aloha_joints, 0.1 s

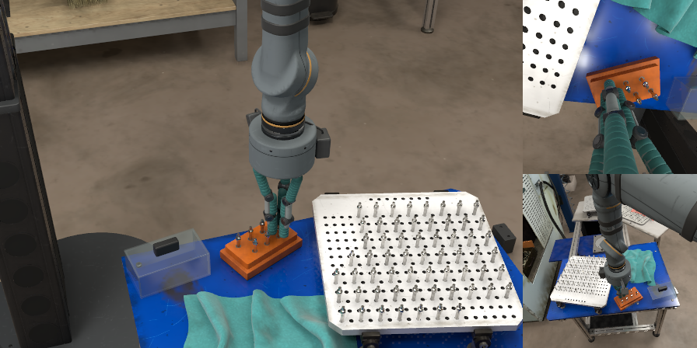R joints 47 14 77 101 0 2 -25, 330 -398 53, 0 0 -100, -59 -81 0, 7. Torso joints 855. Base. Camera 33 -1279 900, 23 75 -62, 96 -28 1
[0.816, 0.237, 1.352, 1.766, -0.008, 0.034, -0.433, 0.05, 0.855, 0.000, 0.000, 0.000]

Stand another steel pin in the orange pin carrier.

[0.815, 0.237, 1.352, 1.766, -0.007, 0.033, -0.434, 0.13, 0.855, 0.000, 0.000, 0.000]
